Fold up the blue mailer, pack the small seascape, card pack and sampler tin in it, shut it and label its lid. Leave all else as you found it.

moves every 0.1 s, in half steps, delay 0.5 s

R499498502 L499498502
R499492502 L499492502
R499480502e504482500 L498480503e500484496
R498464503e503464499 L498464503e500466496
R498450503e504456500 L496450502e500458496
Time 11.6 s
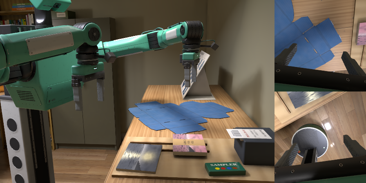C513 R462556449499600500459499409110e394513387 L555553516499600500459500409110e526508604

R496448502e504458500 L496450502e500458496
R499452502e504458500 L499452502e500458496
R499466502e503462499 L500464500e500462496
R499480502e503474499 L499480502e500476496
hold
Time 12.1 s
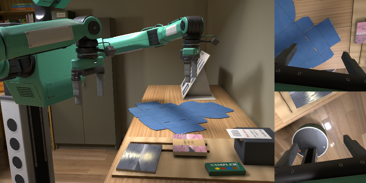C513 R462550449499600500459499409110e394509387 L555548516499600500459500409110e526504604

hold
R499498502 L499498502
hold
hold
B500499503
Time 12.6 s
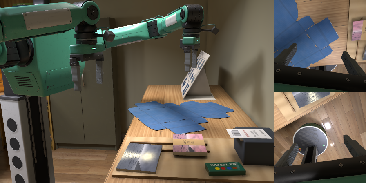C513 R462541449499600500459499409110e394498387 L555538516499600500459500409110e526493604

B500496510
B501492520
B502487530
B502483539
B502480547
B503477555
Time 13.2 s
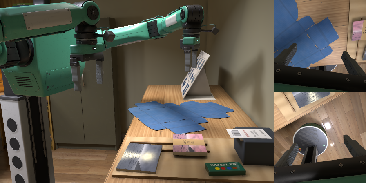C513 R462541449499600500459499409110e395498387 L555538517499600500460500409110e526494604

B503474562
B504472568
B504471573
B505469576
B505467578
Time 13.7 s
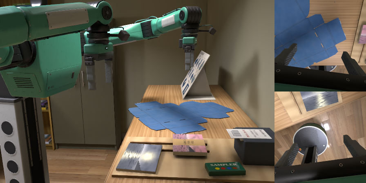C513 R472541452499600500471499404110e413498382 L556539531499600500472500404110e516494614

B505468578
B504469578
B504469575
B504470572
B504472569
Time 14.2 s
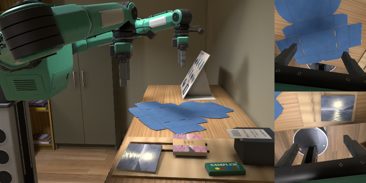C513 R491541463499600499497499400110e453498379 L551538561499600500498500400110e490494630

B504474563
B503476556
B503480549
B502484540
B501488530
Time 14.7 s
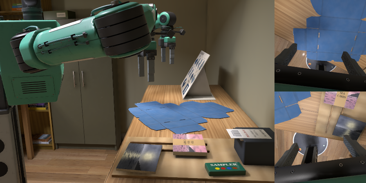C513 R508541479499600499527499404110e496498389 L537538591499600500527500404110e459494640

B501491521
B501495511
hold
hold
hold
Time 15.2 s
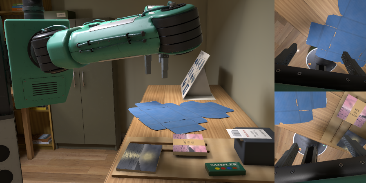C513 R517541494500600499546499411110e524498403 L522538609499600500546500411110e435494641

R521516531500504500495 L495518488500504500495
R548534561500510500490 L497538473500510500490
R559540572500510500500 L499548471500512500500
R559540572501510498495 L497546470501510498495
R554538569501510498500e522512564 L493544468501510498500
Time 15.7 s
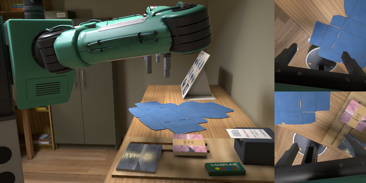C513 R519541497500600499549499413110e529498406 L519538612499600500550500413110e431494640

R554538569501512498495e520512568 L494542466498512499495
R556538570501512498500e518516571 L495544469498512499500
R553538567501510498500e515516569 L497542473500510500500
R531524542 L498526485
R509506512 L497506493
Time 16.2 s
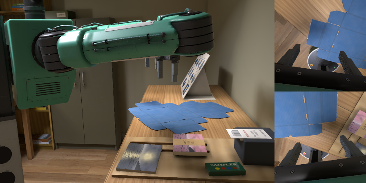C513 R531549512499600499543499410095e535501419 L519548606500600500543500410095e433498640

hold
hold
hold
hold
R499498502 L499498502
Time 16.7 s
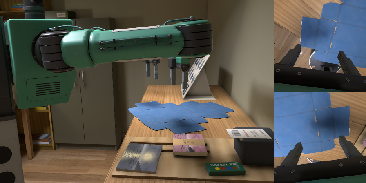C513 R544560528499600499535499406090e538504435 L519560599500600500535500406090e435504639

hold
hold
hold
L497498501
R497498501
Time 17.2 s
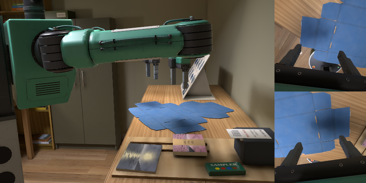C513 R544559528500600500535500406090e538504435 L518559599500600500535500406090e435504639

R509516501502500501500 L511516502
R531546502504502500500 L534546502498502499500
R549568504504502500500 L551568500497502498500e537532473
R554576504 L556572500
R551574505504500500500 L553570501498502496500
R549572504 L550570502
R546572502504502500500e500532516 L547570503497500498500
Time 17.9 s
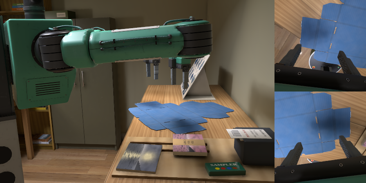C513 R545560529500600500535500406090e539505436 L519560599500600500535500406090e435504639

R542570504 L545570503497500498500
R530568504503500499500 L533568503
R517562503 L517560503
R507544504 L506544501
R499528502 L500530500
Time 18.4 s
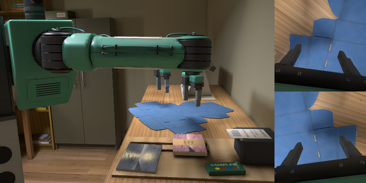C513 R559581530499600503534504406090e539516437 L534581600501600497533497406090e446515631

R496514500 L497514501
L497510501
hold
hold
R493506508 L501506491
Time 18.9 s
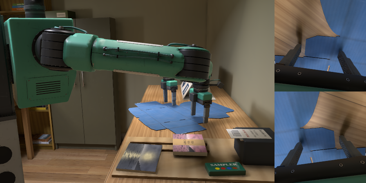C513 R567599531498600505534506406090e538523441 L542598601501600495533495406090e452525623

R491502515 L502502485
R490496517 L504496481
R491486515 L503488483
R494474510 L500476488
R491464511 L498464487
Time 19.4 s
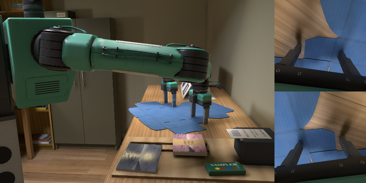C513 R567599531499600504534504406090e539524442 L542599601501600497533497406090e452525622

R487456518 L501456479
R485452526503500502488 L505452473497500498489e512480491
R481454540510500503500 L510456459490502497500e514484488
R477464551518500506468 L514466445482502494471e509496489
R475490562531498511500 L519490437469502489500e500522496
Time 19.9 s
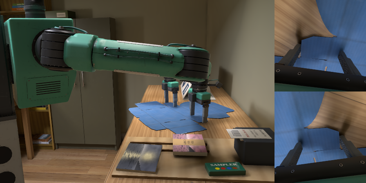C513 R567598533499600504534504406092e539523444 L543597599501600497534497406092e453524622

R475526562541498517486 L518526434457502486485e491552504
R480558549539500516500 L515558448458500489500
R486578536533500515500e491560483 L509580461465500493500
R493582524523500512500 L504592477473500495500
R492532521519500504500 L506536478481500493497
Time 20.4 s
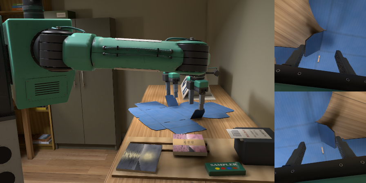C513 R564583539499600508533508406062e539518446 L545583593504600494534493406063e455518621

R487510506511500502497 L495512485491500495500
R489500503503500499510 L493502489497500498503
R498476496494500499504 L495480501503500502500
R504450481484500495517 L493454516511500504524
R509440461475500492500 L484442535524500507500
